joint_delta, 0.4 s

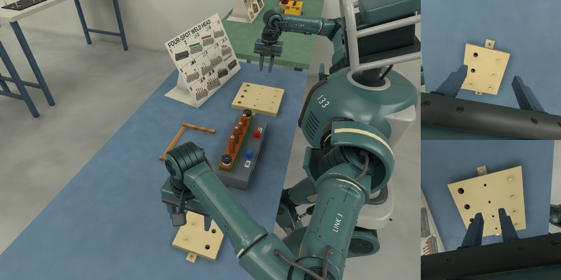R joints 124 86 -110 117 -82 101 -58, 347 -399 142, 0 0 -100, -100 0 0, 28. L joints 113 83 -102 116 -83 99 -57, 363 393 131, 0 1 -100, 100 0 0, 80. Torso joints 348. Base. Camera 184 723 736, 26 -69 -68, -94 -35 -1

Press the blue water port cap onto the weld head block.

done
